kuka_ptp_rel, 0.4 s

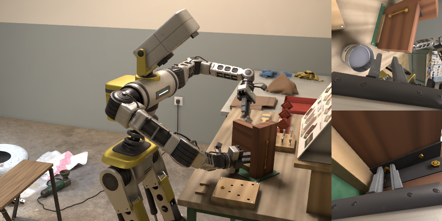R joints 66 4 -118 85 -47 -51 -133, 454 180 889, 66 75 -5, 18 -8 98, 16. L joints 98 102 -104 97 138 -78 -24, 336 405 1007, 21 -74 -64, -29 -67 68, 24. Torso joints 426. Base. Camera 880 -1400 1667, -45 83 -33, 88 47 0

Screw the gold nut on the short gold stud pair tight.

R: PTP_REL {A1 -0.65, A2 3.45, A3 6.09, A4 2.99, A5 7.00, A6 9.06, A7 12.49}
R: GRIP(9.0)
L: PTP_REL {A1 0.04, A2 0.00, A3 0.09, A4 0.01, A5 -0.02, A6 -0.08, A7 0.12}
